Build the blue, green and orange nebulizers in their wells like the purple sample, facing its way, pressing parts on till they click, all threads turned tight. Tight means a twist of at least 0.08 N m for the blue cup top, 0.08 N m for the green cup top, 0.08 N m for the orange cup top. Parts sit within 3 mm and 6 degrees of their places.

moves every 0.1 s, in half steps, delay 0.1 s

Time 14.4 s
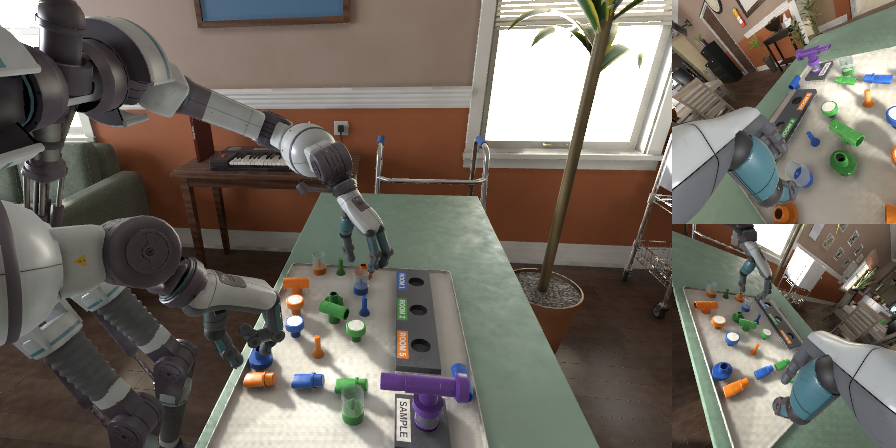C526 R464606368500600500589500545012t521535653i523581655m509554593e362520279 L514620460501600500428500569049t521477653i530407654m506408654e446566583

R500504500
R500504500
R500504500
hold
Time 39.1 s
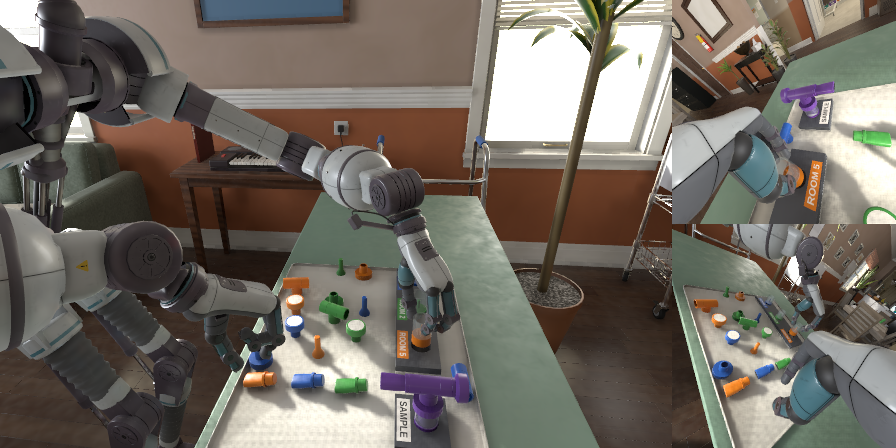C526 R464607368500600500589500545013t521535653i523581655m509554593e363520279 L539620403500600500448500586029t521468653i530420655m505418654e474573528

hold
hold
L500502500
L500506497501500496500
L501510496
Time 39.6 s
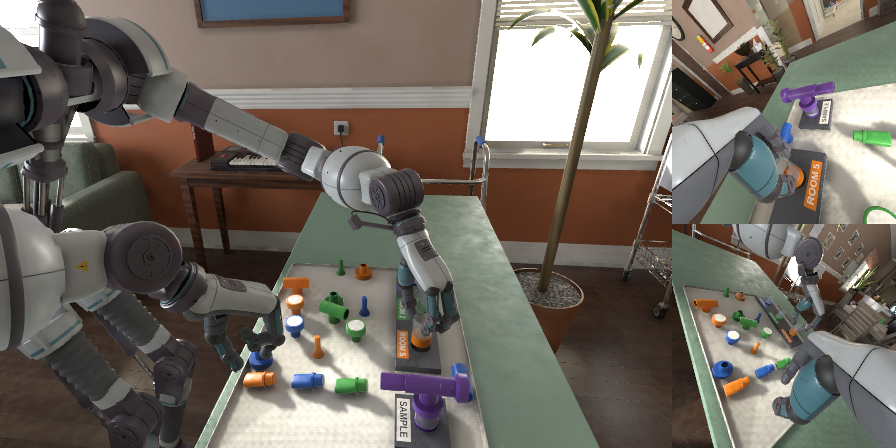C526 R464607368500600500589500545013t521535653i523581655m509554593e363520279 L539620403500600499448501586029t521468653i530420655m505418654e474573528

L500512497501500498500e501498498
L500512500
L502512501
L500512500
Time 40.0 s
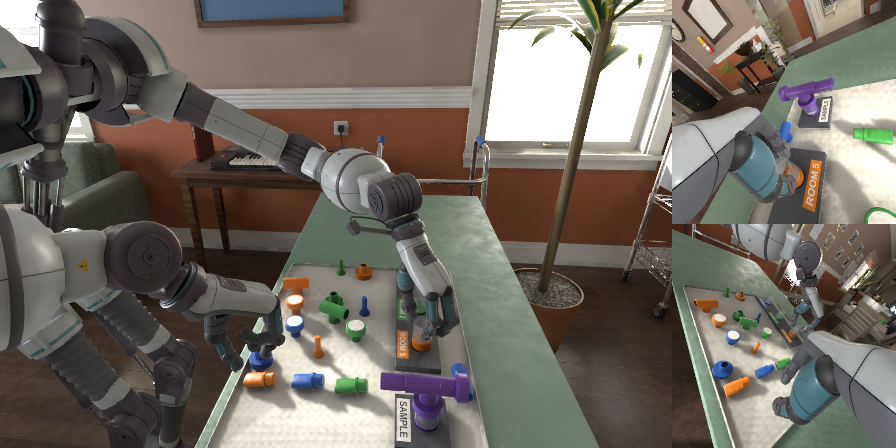C526 R464607368500600500590500545013t521535653i523581655m509554593e363520279 L539622403502600500448501586029t521468653i530420655m505418654e474573528

L500510500
L500510500
L500512500
L500508500
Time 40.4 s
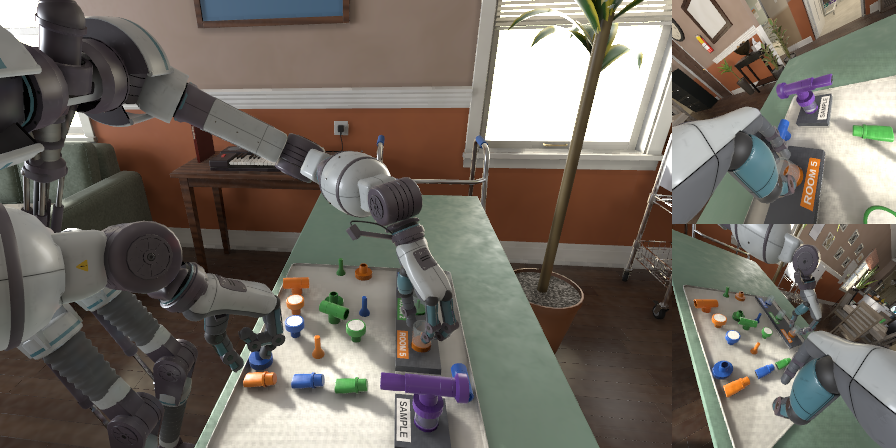C526 R464607368500600500589500545013t521535653i523581655m509554593e363520279 L539625403502600500448501586029t521468653i530420655m505418654e473574528

L500504500
hold
hold
R507502508 Lt501493499i500505499m500502499
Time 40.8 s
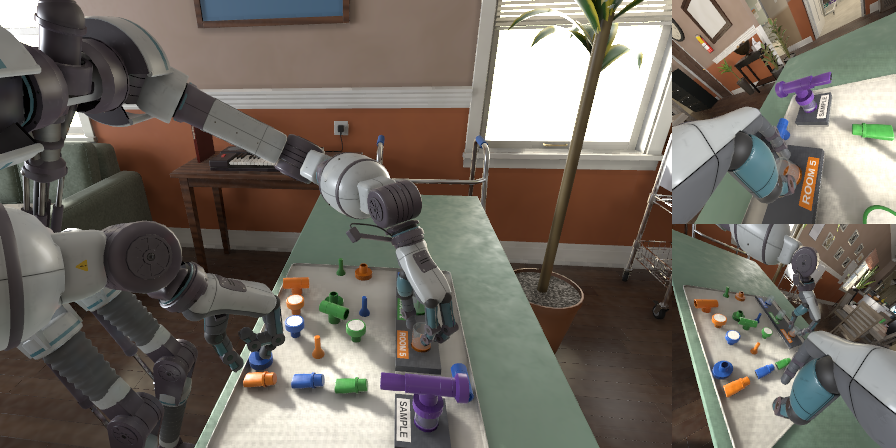C526 R464607368500600500589500545013t521535653i523581655m509554593e363520279 L539626403502600500448501586029t521468653i530420655m505418654e473575527

R516504521 Lt501500500i500501500m500501500
R531508541 Lt500501500i500499500m500499500
R544510557
R556514574 L502500501t500501500i500499500m500498500
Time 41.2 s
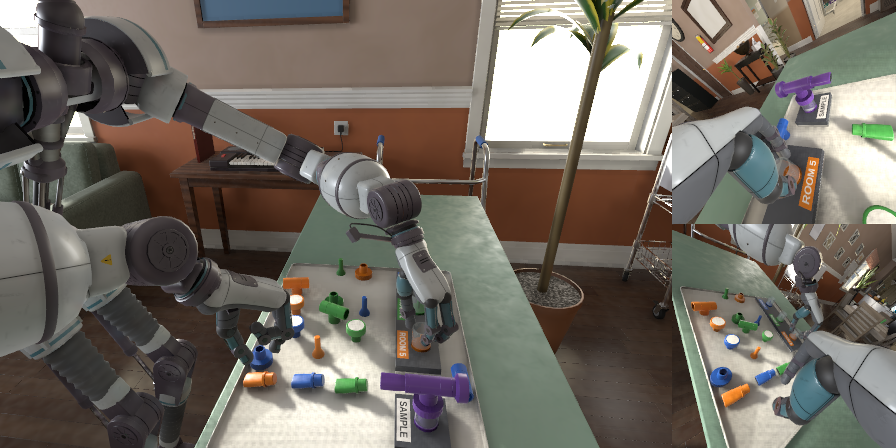C526 R469608374500600500590500545013t521535653i523581655m509554593e369523280 L539626403502600500448501586032t522470653i530419655m505417655e473575527

R564516583 L502494501i500499500
R566518590e623540536 L500480503t500505500i500495500m500495500
R566516590e622536543 L499464507t500507500i500489500m500493500
R566514590e615536549 L501448524500496500500t500505500i500491500
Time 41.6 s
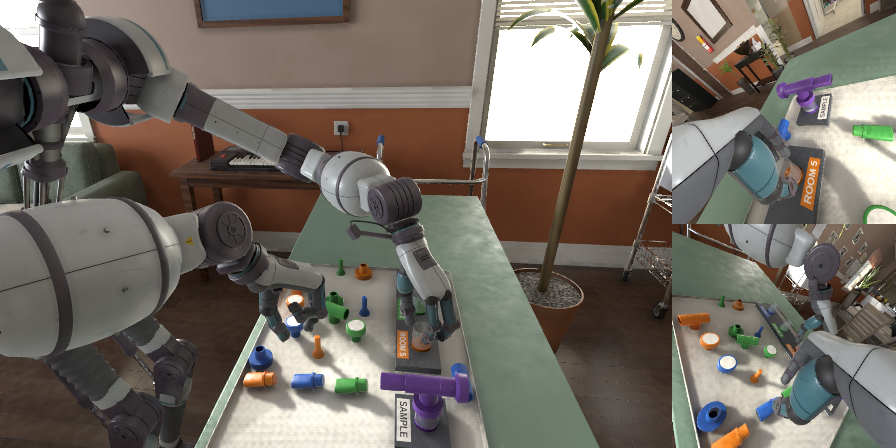C526 R482612391500600500590500545013t521535653i523581655m509554593e392531285 L539623403502600500448501586038t521473653i530416655m505414655e473574528

R565516589e608540554 L499446546500492500500t500501500i500495500
R567514588e603536560 L499450571500490500500
R565520589498500499500e599538565 L497474596500486503500
R566516590e595532570 L501482607499484502500
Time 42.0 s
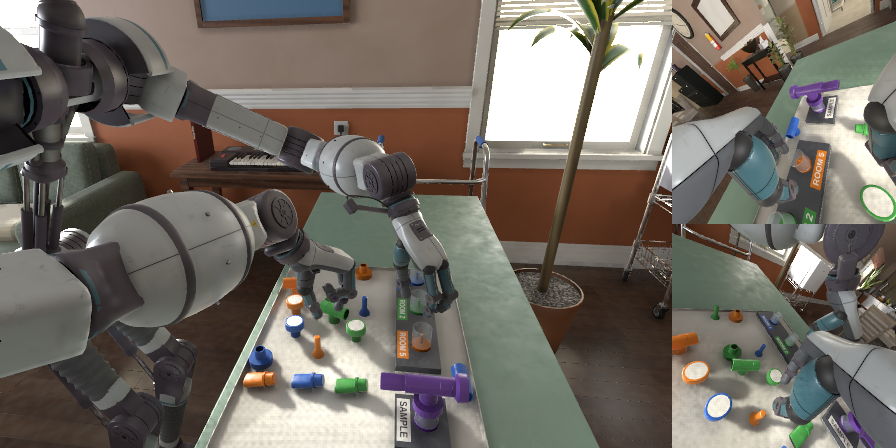C526 R496615410500600500590500544013t521535653i523581655m509554593e416539297 L538613414502600500443501582047t521476653i530409655m505409655e473571536

R565518589e588530572 L499492612499484502500
R564516583e579528571 L499494612499484502500
R558512575e568522568 L499490612502482501500
R543510558 L497494611502482501500
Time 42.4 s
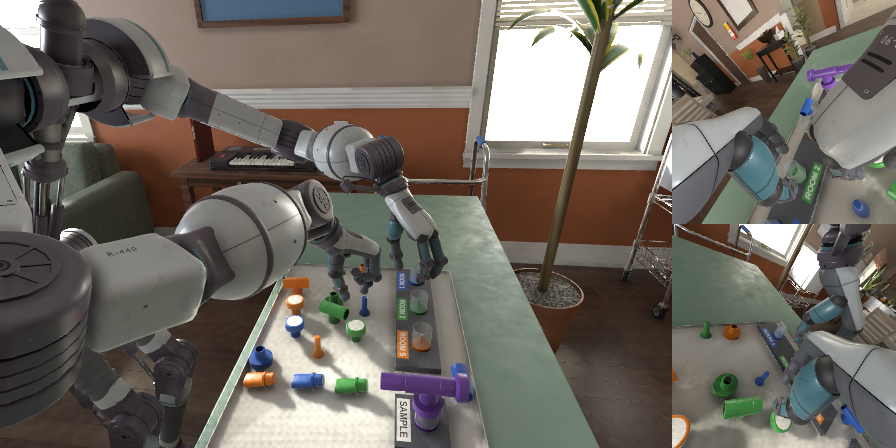C526 R509619428500600499590501544013t521535653i523581655m509554593e434545312 L538611437502600499434502575046t522476653i530409655m505409655e466569555

R530508540 L499492610502484501500
R515504520 L497494611500484503500e453474580
R505502507 L497492611499482502500e451470579
L499492612500482500500e451468576
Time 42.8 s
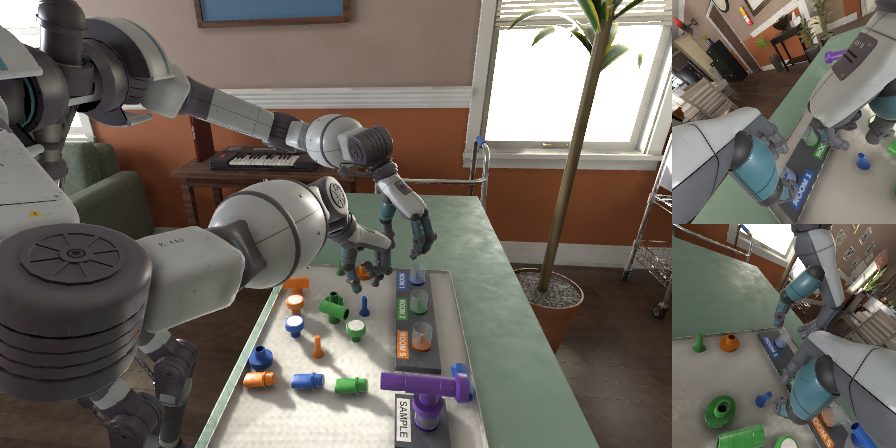C526 R515620435500600499590500544013t521535653i523581655m509554593e442547320 L538609461501600500425501566046t522476653i530409655m505409655e457565573

L497494611502484501500
L500492611502484501500
L501492609499484502500
L499496600499484502500
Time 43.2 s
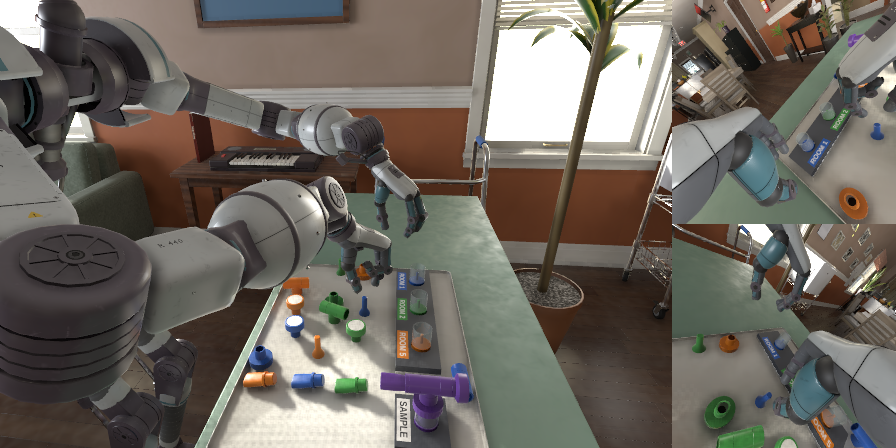C526 R515620435500600500590500544013t521535653i523581655m509554593e442548320 L538608484501600500418501557046t522476653i530409655m505409655e446558588

L499494584500486500500
L499496558502490501500
L501498537
L500500516502498501500
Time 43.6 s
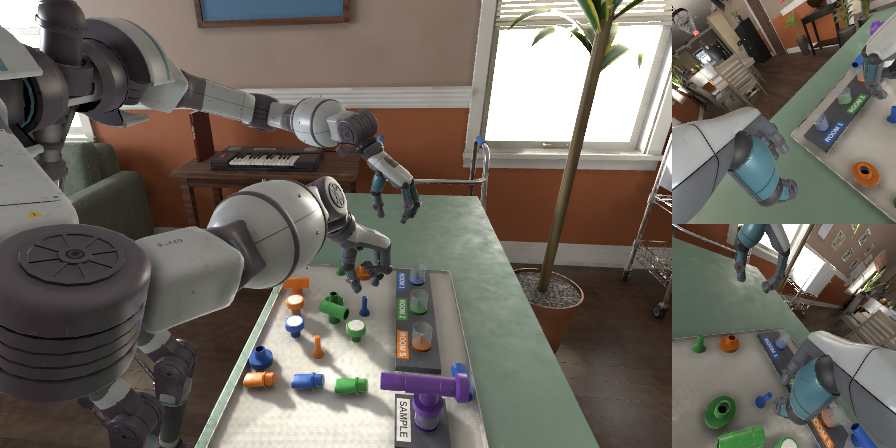C526 R515620435500600500590500544013t521535653i523581655m509554593e442548320 L537607500500600499413501549046t522476653i530409655m505409655e437553597

L501500506
hold
hold
R499504504499502502500 Lt500497500i500503500m500502500
R497510510 Lt500494500i500506500m500505500
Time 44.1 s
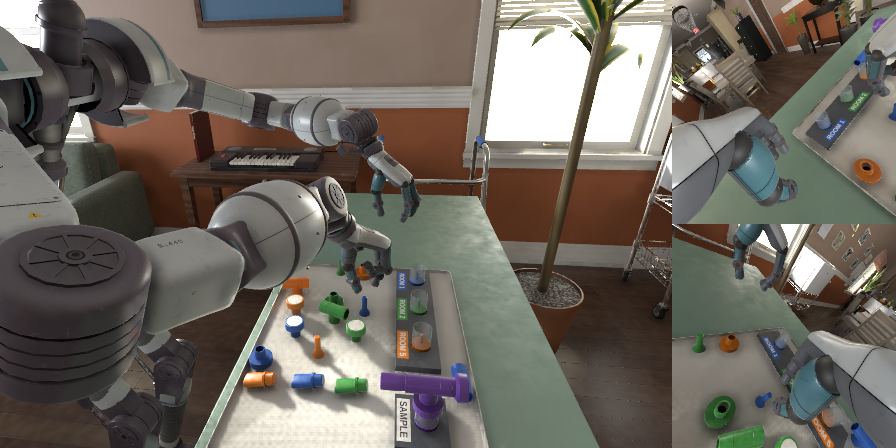C526 R515620435500600500590500544013t521535653i523581655m509554593e442548320 L537607501500600500413500549046t522476653i530409655m505409655e436552598

R497520510 Li500503499m501502499
R498530506 Lt500499500i500502500m500501500
R497538503 Lt500501500i500501500
R499540502 Lt500495499i500505499m500502500
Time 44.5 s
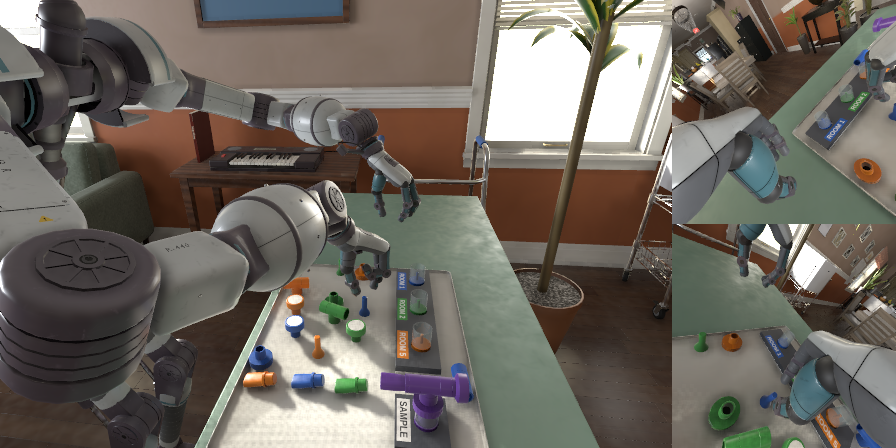C526 R514624437500600499590501544013t521535653i523581655m509554593e443550322 L538607501500600500413500549038t522470653i530413654m506412654e436552598

R500530500e496512505 Lt500499500i500501500m500501500
R500518500e499504502 Lt500498500i500502500
Lt500501500i500498500m500501500
Lt500501500i500499500
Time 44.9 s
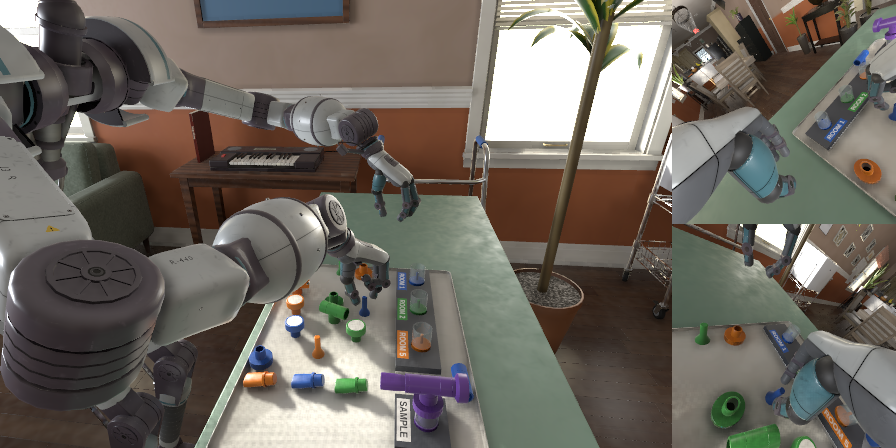C526 R514630437500600499590501544013t521535653i523581655m509554593e442553323 L538607501500600500413500549034t522469653i530415654m506413654e436552598

hold
R500500500
Rt500502500i500499500
Rt500505500i500495500
hold
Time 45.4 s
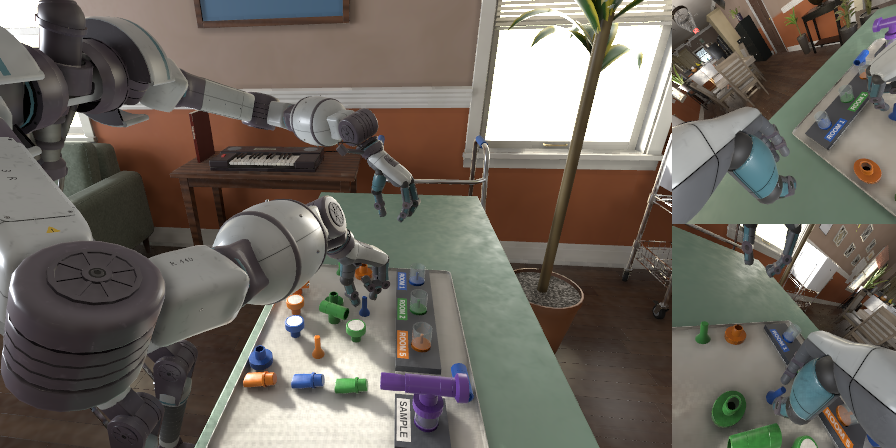C526 R514631437500600499590501544011t521536653i523581655m509554593e442553323 L537607501500600500413500549035t522470653i530414654m506414654e436552598

Rt500504500i501495500
Rt500504500i501495500
Rt500504500i501495500
Rt500504500i501495500
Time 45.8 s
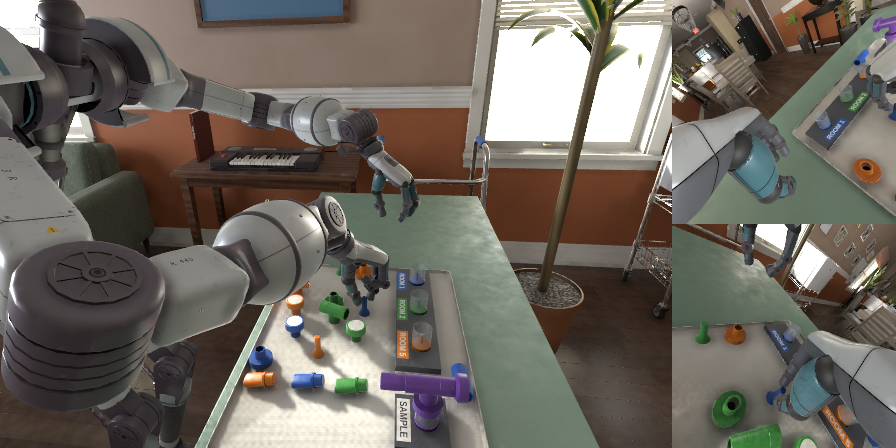C526 R514631437500600499590501544003t522541653i524574655m509554593e442553323 L537607501500600500413500549035t522470653i530414654m506414654e436552598

Rt500504500i500495500
Rt500502499i500497499
Rt501506498i501494498m500500497
Rt501510496i502490496m500499496
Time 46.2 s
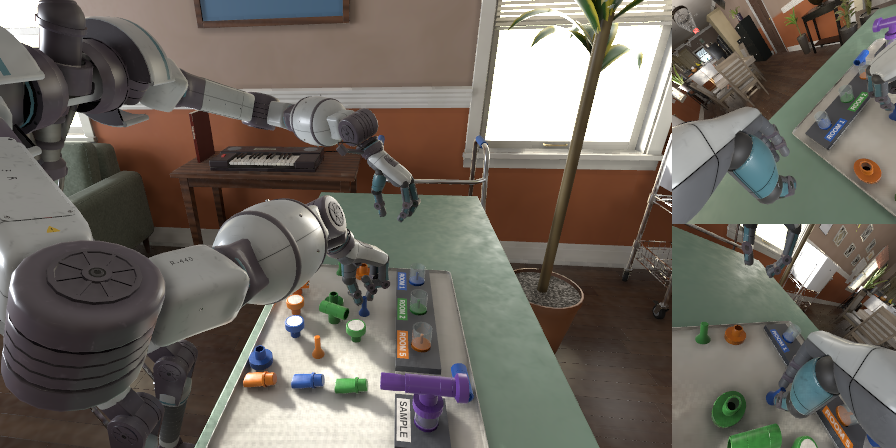C526 R514630437500600499590501544000t521542653i524572655m509554593e442553323 L537607501500600500413500549035t522470653i530414654m506414654e436552598

Rt501510497
R502500501t501510497m500500496
R509492505i501490497m500500496
R518480512m500500496
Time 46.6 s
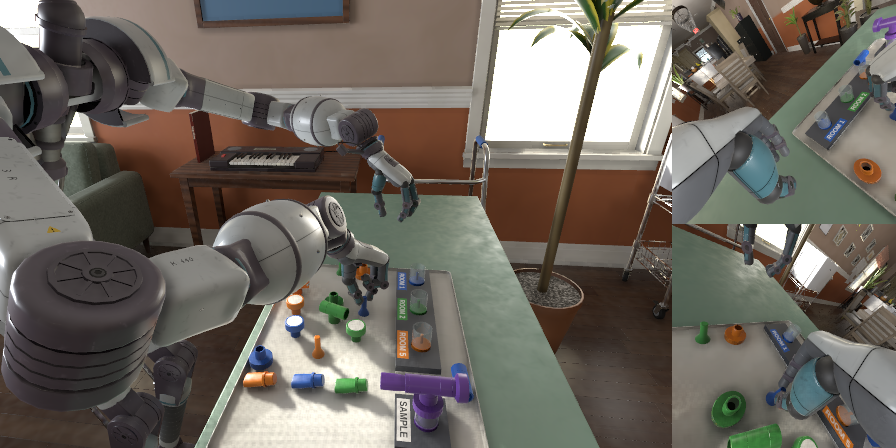C526 R514630437500600499590501544000t521544653i525571655m509554587e442553324 L537607501500600500413500549035t522470653i530414654m506414654e436552598

R537462525m500500496
R553448536
R572432548m500500496e553462548
R581426553e560456559
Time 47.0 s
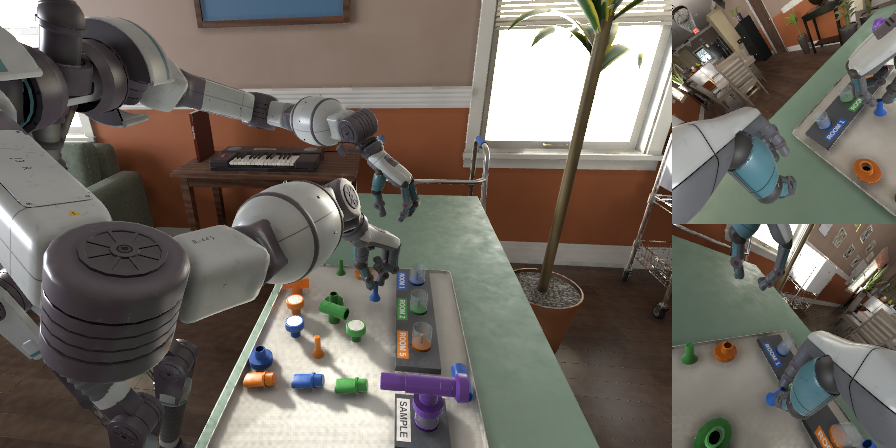C526 R523622443499600499590501544000t521544653i524571655m509554583e448550328 L537607501500600500413500549035t522470653i530414654m506414654e436552598

R587432558m500501497e559460566
R584452558e551474570
R575474551e541486567
R562494540m500501499e530496558
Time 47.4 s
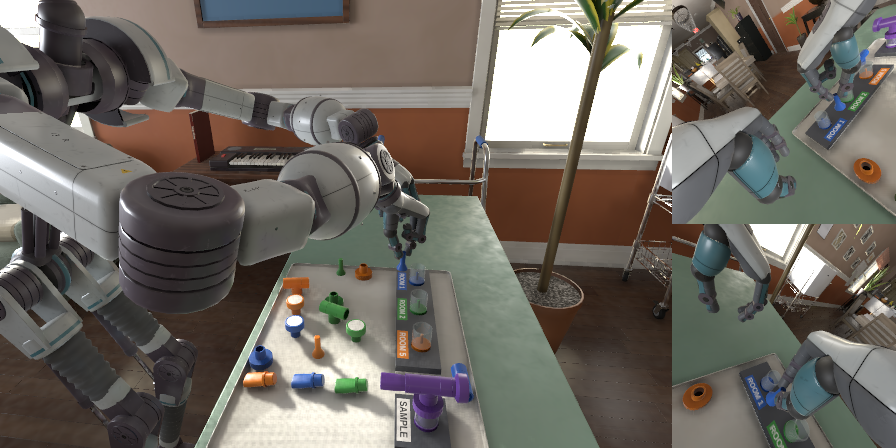C526 R540610455499600499590501544000t521544653i524571655m509555580e460543342 L538607501500600500413500549035t522470653i530414654m506414654e436552598

R544510528e520506542
R527514517e510508526
R512512507e502506510
R503504503
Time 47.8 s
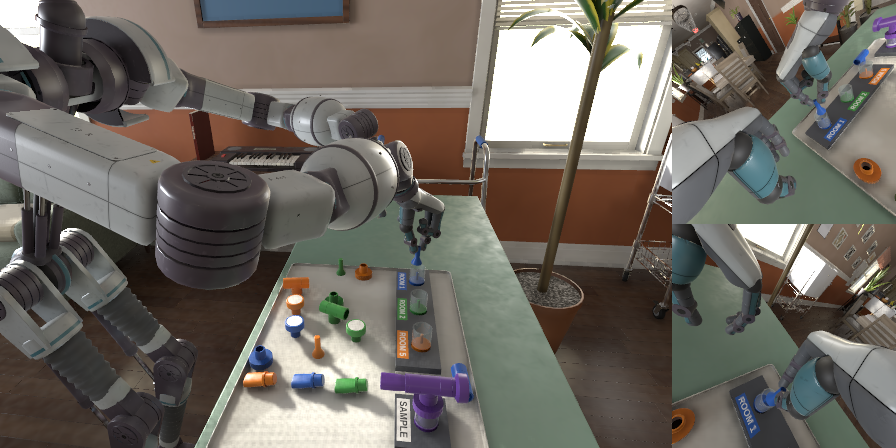C526 R549611460499600499590501544000t521544653i524571655m509556579e465543352 L538607501500600500413500549035t522470653i530414654m506414654e436552598

hold
hold
R500500500501500498500
R500506500503500497500
R500510500505500494500
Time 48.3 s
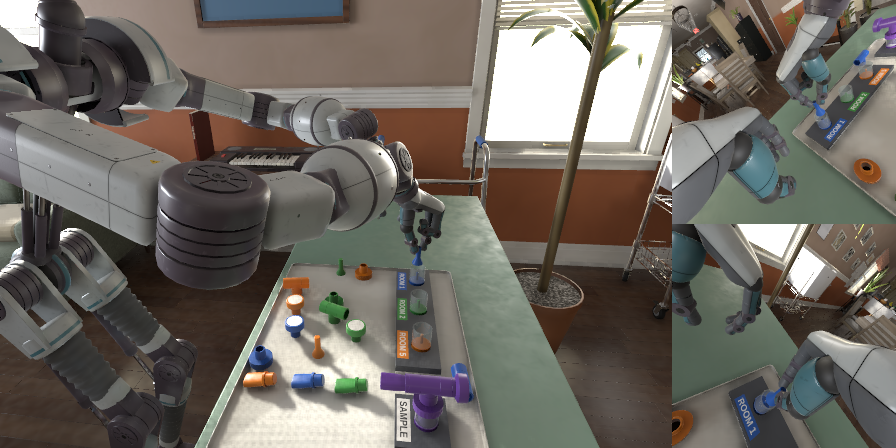C526 R549611460500600499590500544000t521544653i524571655m509556579e465543352 L537607501500600500413500549035t522470653i530414654m506414654e436552598

R500512500
R500510500
R500512500
R499514502
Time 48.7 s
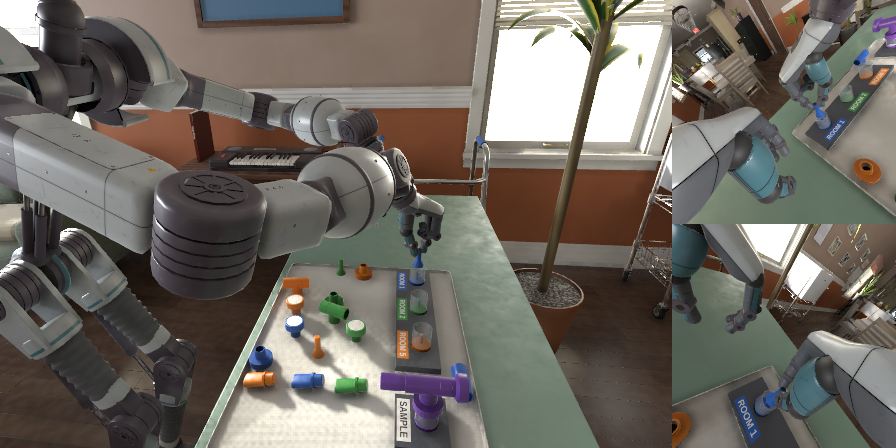C526 R549613460503600502590497544000t521544653i524571655m509556579e463545351 L537607501500600500413500549035t522470653i530414654m506414654e436552598

R499512502
R500510500
R501510498
R500512500
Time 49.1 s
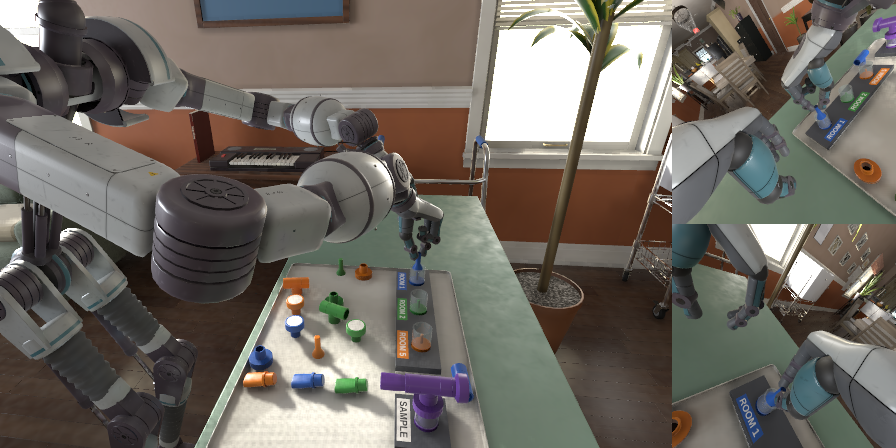C526 R549616460503600502590497544000t521544653i524571655m509556579e463547351 L538607501500600500413500549035t522470653i530414654m506414654e436552598

R500512500
R500512500
R500512500
R500512500
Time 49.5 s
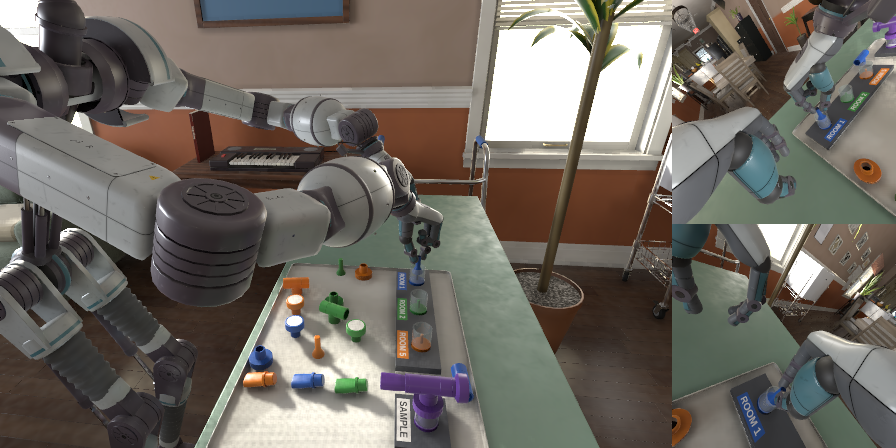C526 R549618460503600502590497544000t521544653i524571655m509556579e463548352 L537607501500600500413500549035t522470653i530414654m506414654e436552598

R500512500
R500512500
R500508500
hold
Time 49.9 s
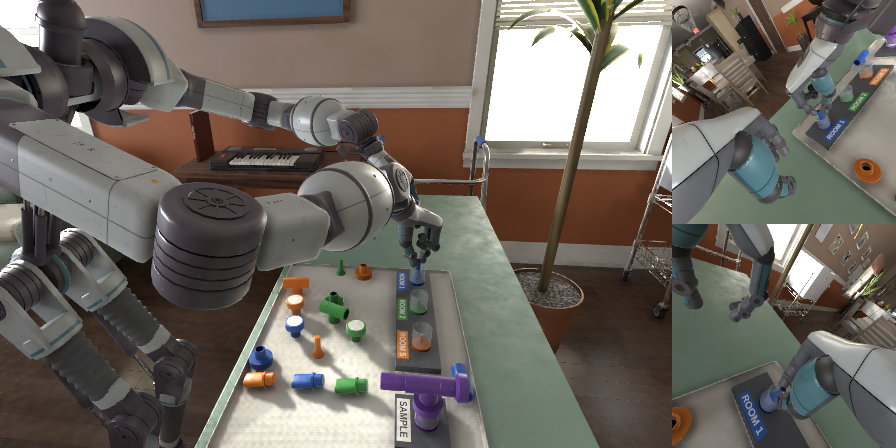C526 R549621460502600502590497544000t521544653i524571655m509556579e462550352 L537607501500600500413500549035t522470653i530414654m506414654e436552598

hold
hold
Rt502508498i501492497
Rt501503499i501497499
Rt500499500i500501500
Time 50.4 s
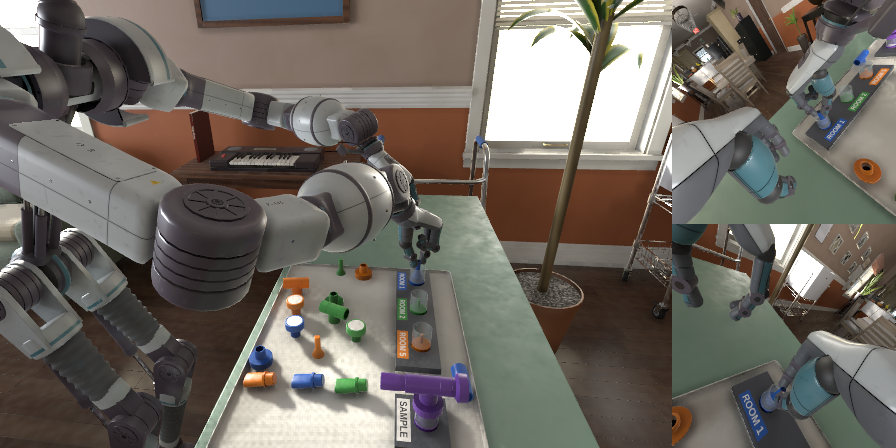C526 R549621460503600502590497544000t521543653i524571655m509556579e462550352 L537607501500600500413500549035t522470653i530414654m506414654e436552598

hold
Rt500499500i500501500
Rt500499500i500501500
Rt500497500i499502500
